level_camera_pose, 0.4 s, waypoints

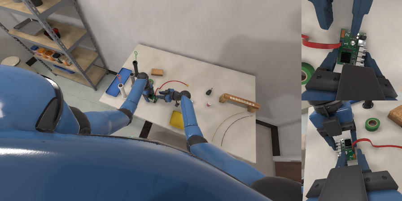R 70 791 459, -68 62 40, 51 0 86, 30. L -5 843 470, 22 97 -13, -51 0 -86, 73. Camera 861, 0 89 46, 100 0 0
R518698365432562540551500586030 L499711367522597487449500414073

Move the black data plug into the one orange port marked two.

R510706370432562540551500586020 L499713367522597487449500414063
